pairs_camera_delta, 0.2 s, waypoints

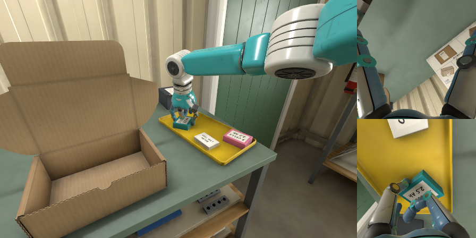R 26 5 616, 9 78 62, -92 -18 36, 53, tips 0 -27 129, -17 0 79, 0 40 127, -58 0 124. L -502 59 139, -21 64 74, -87 22 -43, 126, tips 0 105 99, 104 0 100, 0 -104 100, -104 0 100. Base. Head -30 28. Camera 315, 0 -88 -47

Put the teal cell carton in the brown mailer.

R: position x=+0 y=+0 z=+1 rotation rx=+0.0 ry=+0.0 rz=+0.0 grip=-15 thumb thumb_x=+0 thumb_y=+10 thumb_z=-2 index index_x=+0 index_y=+0 index_z=+0 middle middle_x=+0 middle_y=-14 middle_z=-2 ring ring_x=+0 ring_y=+0 ring_z=+0 | L: position x=+0 y=+0 z=+0 thumb thumb_x=+0 thumb_y=+0 thumb_z=+0 index index_x=+1 index_y=+0 index_z=-2 middle middle_x=+0 middle_y=-2 middle_z=-2 ring ring_x=-1 ring_y=+0 ring_z=-2 | base forward=+0 left=+0 turn_left=+0.0
